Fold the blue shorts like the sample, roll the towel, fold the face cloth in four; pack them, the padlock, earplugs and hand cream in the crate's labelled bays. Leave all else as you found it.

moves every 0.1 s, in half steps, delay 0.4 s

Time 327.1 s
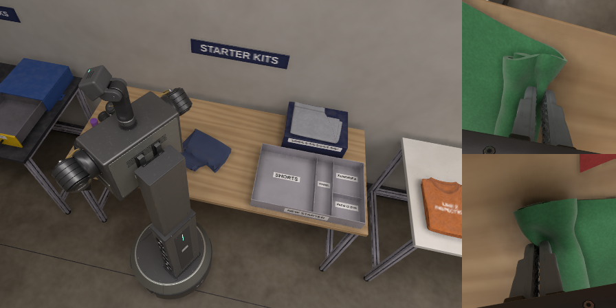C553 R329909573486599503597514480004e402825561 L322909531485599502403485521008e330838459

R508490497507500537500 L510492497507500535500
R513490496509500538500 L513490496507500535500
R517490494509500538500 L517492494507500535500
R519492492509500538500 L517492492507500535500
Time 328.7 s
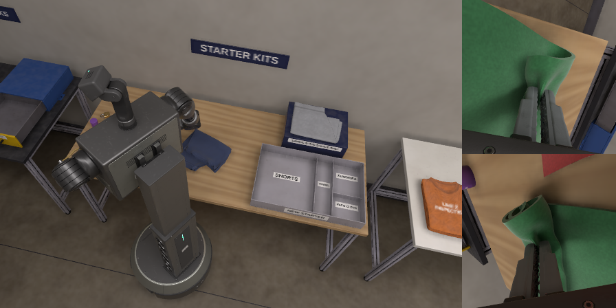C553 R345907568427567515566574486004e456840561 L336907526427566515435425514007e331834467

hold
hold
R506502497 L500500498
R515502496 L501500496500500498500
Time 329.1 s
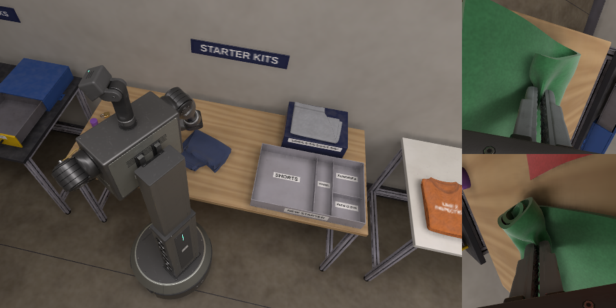C553 R348908568427567515566574486004e459840560 L339908526427566515435425514007e334835467

R519504492 L503502496
R517504494500500500516 L504502497500500498514
R511500495498500500500 L504500497498500498500
R506496499498500498500 L504498497499500496500
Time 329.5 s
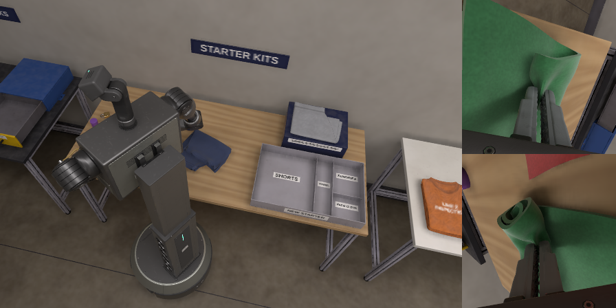C553 R349908567427567515566574486004e459840560 L339908526427566515435425514007e334835467

R502494498499500496500 L504496499499500496500
R502492498499500494510 L504496499499500494509
R506488499498500486500 L508492499496500485500
R510486497495500477500 L512488498495500477500
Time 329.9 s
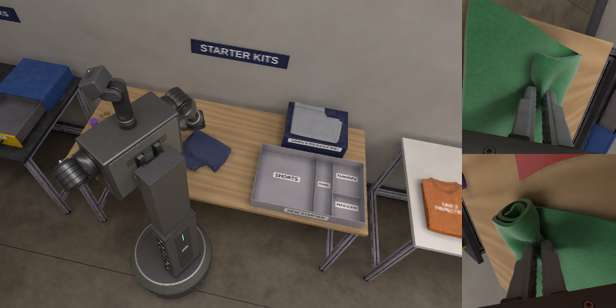C553 R352908566428568515566573486020e462839560 L340908525428568515433427514021e333835466

R506482499493500475500 L506482499496500473500
R500482498493500475500 L500482498495500475500
R496480499495500475500 L496480499495500477500
R492480501496498473504 L496480501495500475504
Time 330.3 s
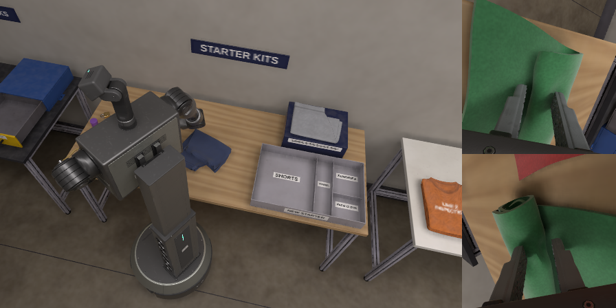C553 R353907566433573514571568485030e462839562 L341907525433573514428432515030e332836464

R479482505494498469500 L485480504494500471500
R467484508492500467500 L477484505494500469500
R471488506493500475500 L477492503495500477500
Le516504504
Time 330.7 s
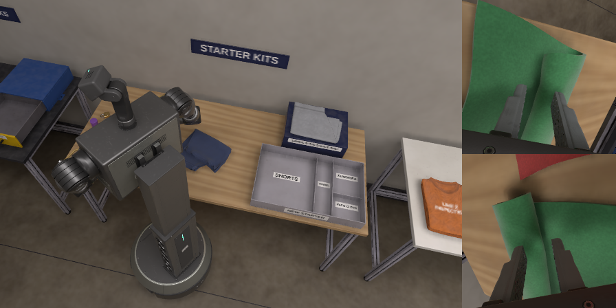C553 R353902566449585511583552482030e454836567 L341902525450586510416449518033e331841454

Le508496519
Le505492523
Le505492523
Le505492525
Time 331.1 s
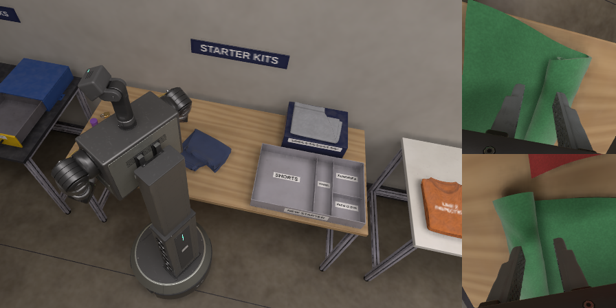C553 R348900567463593508591538481034e440835568 L337900525464593507409463519034e335844449

Le505492525
R492498501501500496500 L496498499499500496500e509492523
R477494505496500481500 L487490504496500481500e522498515
R465490507494500469500 L477488507492500469500
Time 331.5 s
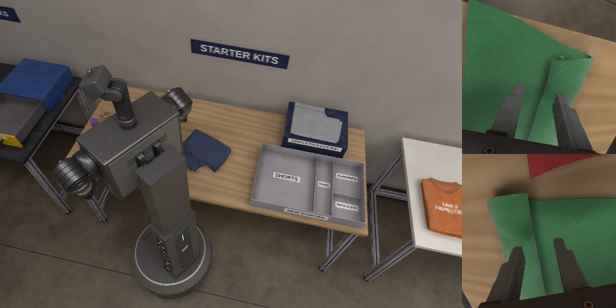C553 R348900567463593507591537481034e438835568 L338900526464593508409463519034e336842454

R463494507493500465500 L469500504491500464500
R469504504493500463500 L469510502492500467500
R473510504493500465500 L473512503492500467500
R479508503494500469500 L481508506494500471500
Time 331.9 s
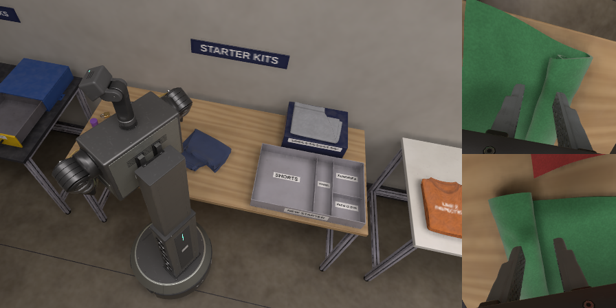C553 R346899568470595506593530480034e433834568 L336899526471596507407470520034e338842457

R490502501496500481500 L491502505496500483500
R498498500
L502500498500498500500
hold
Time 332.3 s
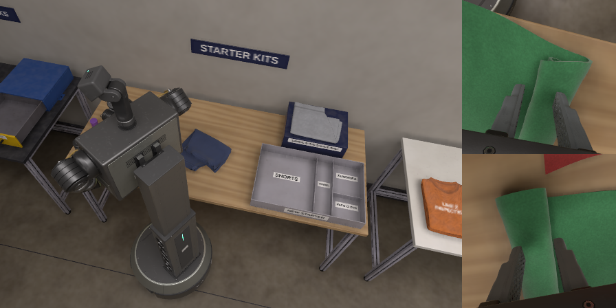C553 R339901569494600501598506479034e407826566 L330900527496600501402496521034e340840462

R500500500500500500503 L500500500500500500503
R490504503499500494500 L485500504499500494500
R477506509498500488500 L466504510498500488500e476484513
R468506510496500481500 L453504516496498481500e465478520
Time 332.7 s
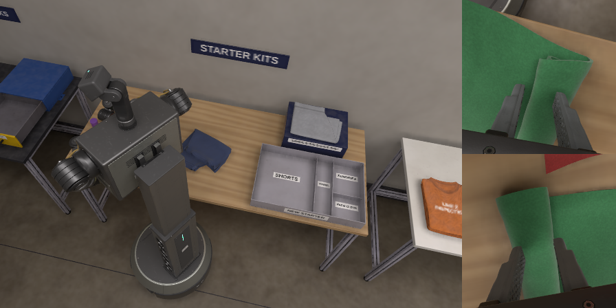C553 R338900569500600500598500479034e399821565 L330901527500600500402500521034e339838464

R464504513498500482500e399424458 L454506514496498481500e463474521
R470502510498500482500e404420449 L468506510497500479500
R479506505500498482500e438454453 L481506504497500479500
R496506497497498479500e484502470 L490504503496500481500
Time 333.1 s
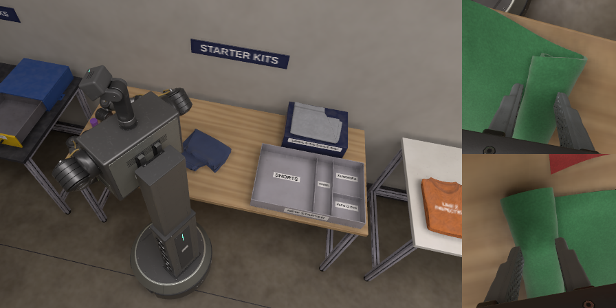C553 R335902570507600498598492479037e388814562 L325901529508600498402508520037e334835467

R506506497496500485500
R506502499497502494500
L500500500500500500500
hold
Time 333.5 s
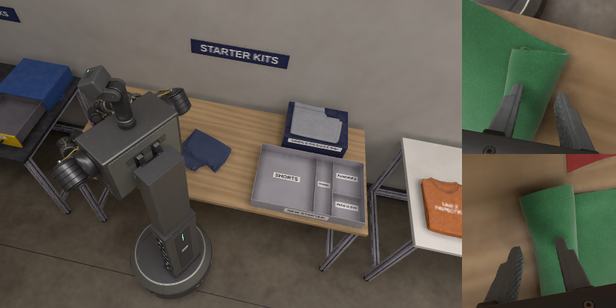C553 R330902571521598497596479481037e375804553 L319903530522597495405523520037e326829471

hold
R500506500e500508500 L500506500e502508500
R502520502e500522500 L502518500e502520500
R502534502e500534500 L502532500e500534500
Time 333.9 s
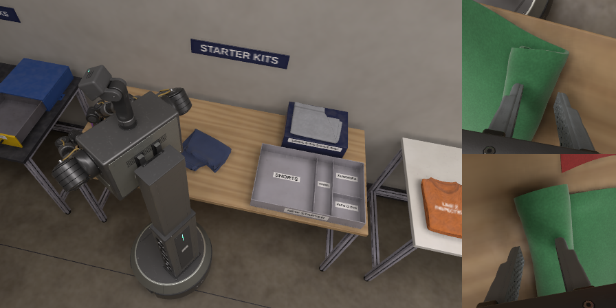C553 R331903571523597495595476480037e376806552 L319903530524597495405524520037e325828472

R500536500e500538500 L500536500e500538500
R498526500e498528500 L498528500e500528500
hold
hold
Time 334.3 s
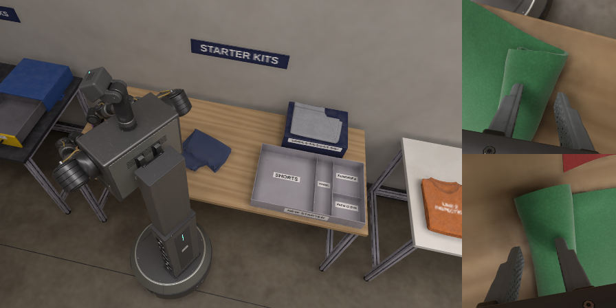C553 R331906571523597495595476480037e376809552 L319906530524597495405524520037e326832472

hold
hold
hold
R500502500
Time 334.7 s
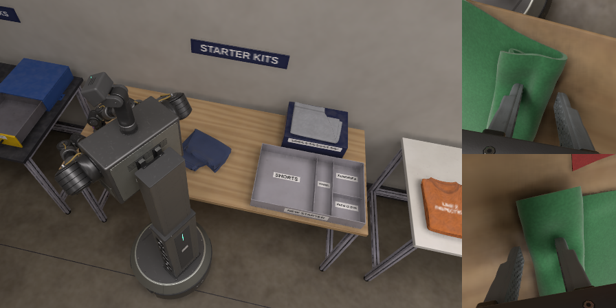C553 R331909571524597495595476480037e376813553 L319910530524597495405524520037e326835472

hold
R502504500 L502502500
L502504500
hold
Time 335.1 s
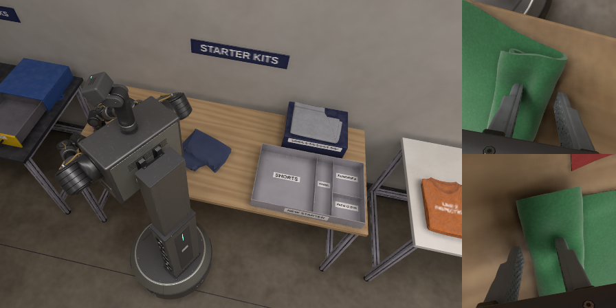C553 R331910571524597495595476480037e376813552 L319910530524597495405524520037e326835472

R498502500
R500504500 L500502500
hold
L500504500
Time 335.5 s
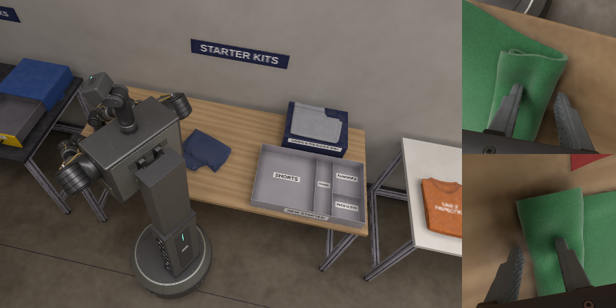C553 R331910571524597495595476480037e376813552 L319910530524597495405524519037e326835472

R500502500
hold
hold
R502502498500500500494e506508501 L504502499500500500494
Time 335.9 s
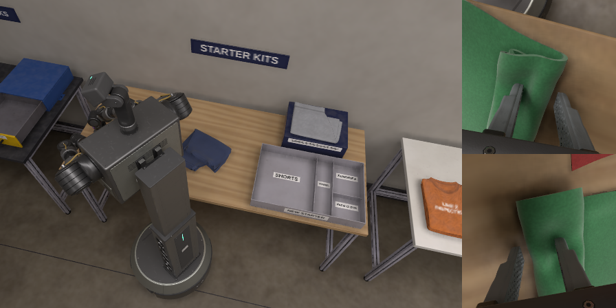C553 R331910571524597495595476480037e376813552 L319910530524597495405524519037e326835472

R506502499500500500488e510514503 L506502499500500500488
R508502499e515518506 L508502499
R508502499500500500491e516520504 L508500499500500500490
R508504499e518522502 L508502497
R508504499500500500492e518522502 L508504497500500500491
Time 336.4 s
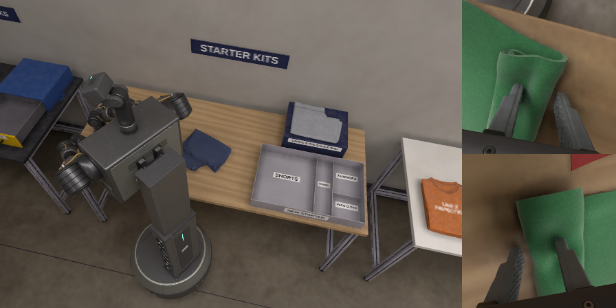C553 R332910571524597495595476480025e377815552 L320910530524597495405524520027e326835472

R508502499500500500492e516518502 L508504497500500500491
R510504499500502500495e512512502 L508504497500500500494
R508504501500502500495 L506504497500500500494
L504506499500500500495
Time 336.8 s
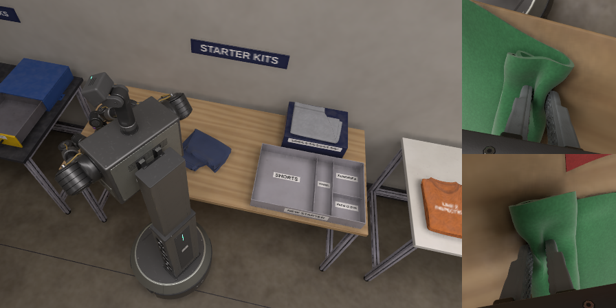C553 R333910571524597495595476480011e379817553 L321910530524597495405524520012e327836472

R502502500
hold
hold
hold
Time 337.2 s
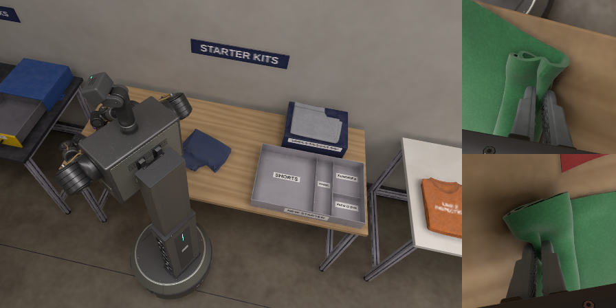C553 R334910571523597495595476480008e382820553 L322910530524597496405524520009e328837471

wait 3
R502502502502500514500 L503504496502500514500
R504500501506500531500 L504502497504500531500
R512498500507500537500 L508498497507500539500
R514494500507500539500 L508496497507500541500
R512494500507500539500 L509496495509500540500
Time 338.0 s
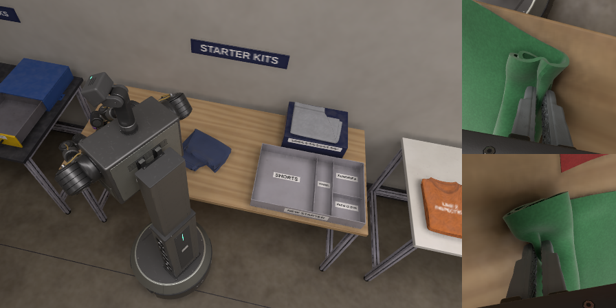C553 R334910570523597495595477480008e384822554 L322910530523597496405523520009e329838470

R510494497509500540500 L509494495509500540500
R510494497509500540500 L511492495509500538500
R512492498509500540500 L511490495509500540500
R512492498507500539500 L513492496509500538500
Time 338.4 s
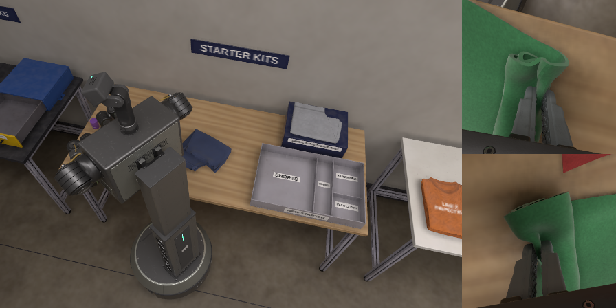C553 R335909571501600500598499479007e399835554 L323909530500600499402500520008e334844464

R513492496507500539500 L513492496507500537500
R513492496507500537500 L512492498507500535500
R513492494509500538500 L512492498507500535500
R513492494509500540500 L513494496507500537500
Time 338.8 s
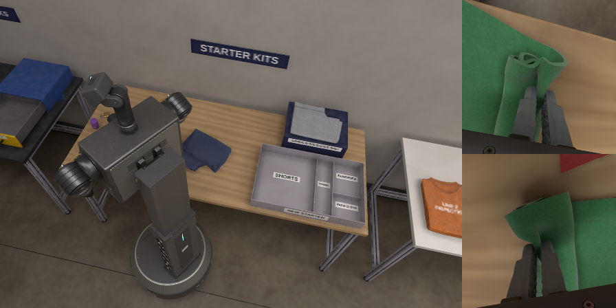C553 R337907570471595507593530480007e425848554 L325907529470595506407469519008e330847455

R515494494509498540500 L515496494507500537500
R517494494509500540500 L515496494507500535500
R519494494507500537500 L519494492508500533500
R534496490505500525500 L532496488505500523500
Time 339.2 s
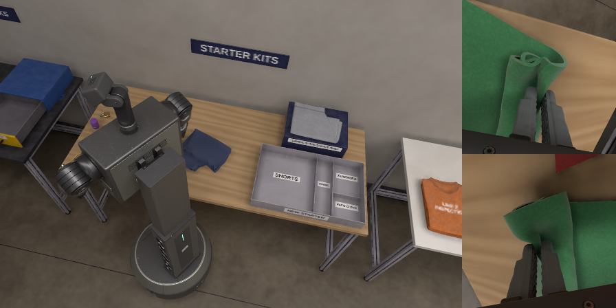C553 R340906569448585511583553482007e444850554 L328906528447584511418446517008e326844458

R548500486 L549502484
R555508483 L555508483
R550514485 L552512485
R544518486 L544518486
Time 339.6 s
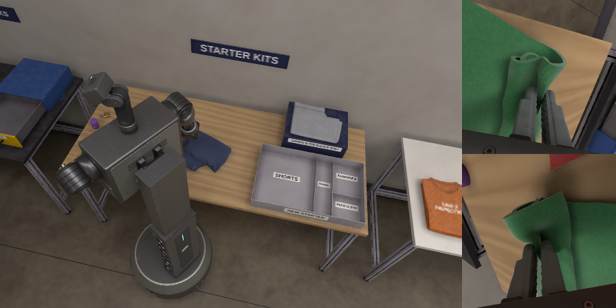C553 R343905568429569514567573486007e459851551 L332905527428568515433427514008e329842464

R536518489 L536520489
R523514493 L521512493
L508504497
hold
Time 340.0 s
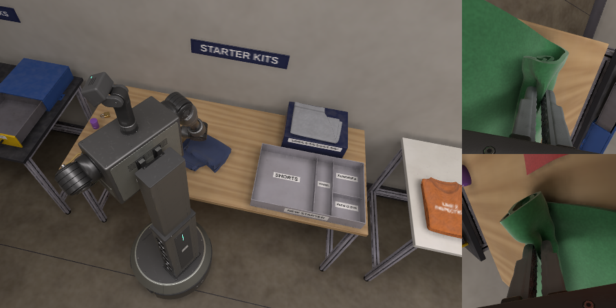C553 R354906565427567515566574486007e469850549 L342907524427567515435426513008e335844464

hold
R504500499 L504502501
R509500495502502500513 L508502499500502498512
R511500495500502498500 L508500499
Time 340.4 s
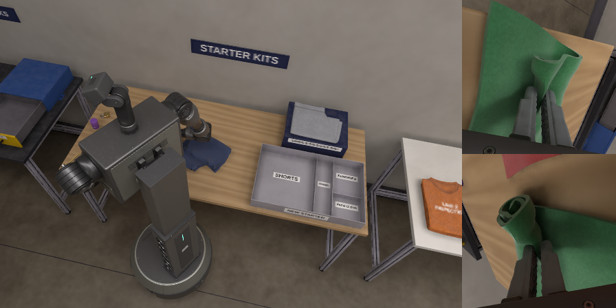C553 R358909563427567515566574486007e472850548 L346908522427567515435426513008e337844465

R506498497501500496500 L504498499499500496500
R504496501501500496500 L504496499
R504496499499500494510 L504496499499500492510
R508492497496500483500 L510494497496500483500
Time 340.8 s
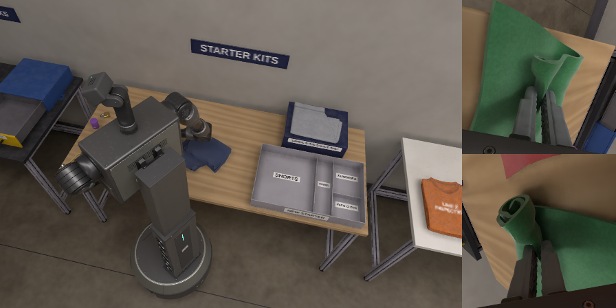C553 R359909563427567516566574486015e473850547 L347909522428567516434426514019e337844465

R513488496494500473500 L513490496494500473500
R504472499492500469500 L508474499494500469500
R494460501492498469504 L494460501494500469504
R479462505494498469500 L479462505494500471500
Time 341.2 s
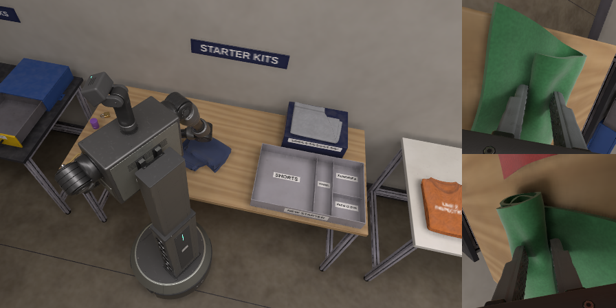C553 R360908563430570515569571486030e473849549 L348908522431571515431429515030e337846462

R471472508494500467500 L469472506494500471500
R466480510492500467500 L465478507494500471500
R466478510492500469500 L467482506494500471500
R479484505495500479500 L479488503496500481500
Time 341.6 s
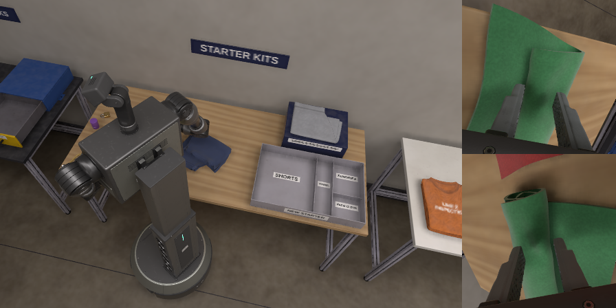C553 R360902562446583511582555483034e462848557 L349902522448585511417447517034e338851453

R492494501499500490503 L492496501499500494503
hold
R502500500
hold
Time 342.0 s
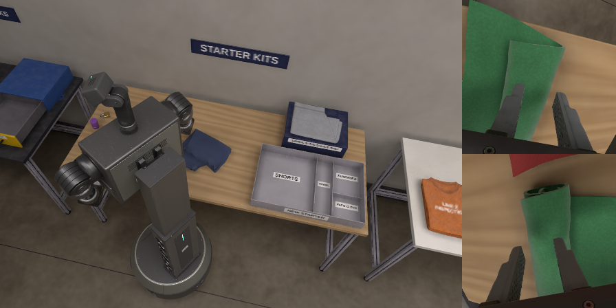C553 R354897564464593508591536481034e438847560 L342898523467594507408466519034e345854448

hold
hold
hold
hold
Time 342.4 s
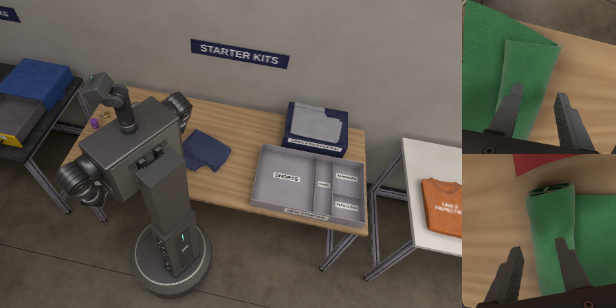C553 R354897564467594508592534481037e437847560 L342897524467594507408466519037e345854448

hold
hold
R496500499 L498500500
R494500503 L496500501 B498500498
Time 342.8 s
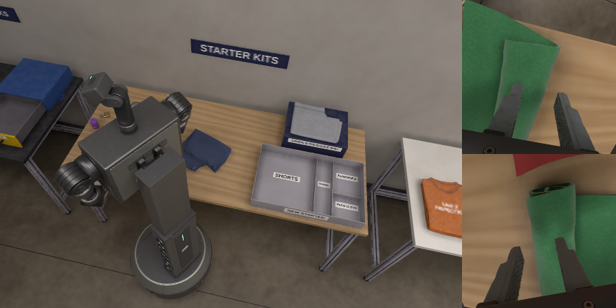C553 R354897564467594508592534481037e437847560 L342898523467594507408466519037e345854448

R489498507 L491500505 B495500496
R487498508 L487498508 B492500494
R483498510500498502500 L485498510500498500500 B490500493
R476500511 L480500511 B487500492
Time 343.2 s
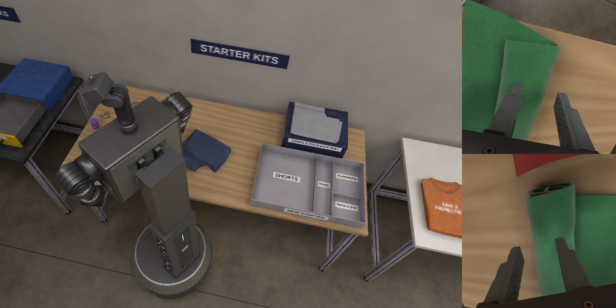C553 R353897564467594508592534481037e436847560 L342898524467594507408466519037e345853448

R472500514500498500500 L474500513500498500500 B486500491
R468500514 L470498514502496500500 B485500489
R466498516500496500500 L470500512 B484500488
R464500513 L468500512500496500500 B483500489
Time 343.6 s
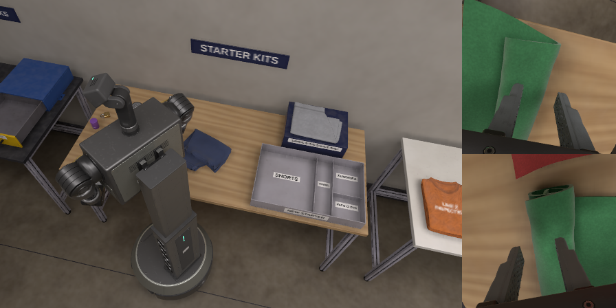C553 R354897565466594508592534480037e439845558 L342898524467594507408467520037e346853448

R464498513500496500500 L468498512 B484500489
R464498511500496500500 L470498510500496500500 B485500490
R464498511500496500500 L471500508500496500500 B486500490
R467500508500496500500 L471500506500496500500 B488500492
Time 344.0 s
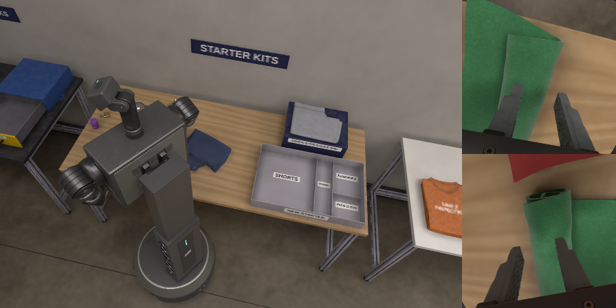C553 R355898565467594508592534479037e440844556 L343898525467594508408466521037e347851448

R471500506500496500500 L475500505500496500500 B490500493
R475500503 L480500501 B492500495
R482500502502498500500 L486500500500498500500 B494500497
R488500496 L490500497500498502500
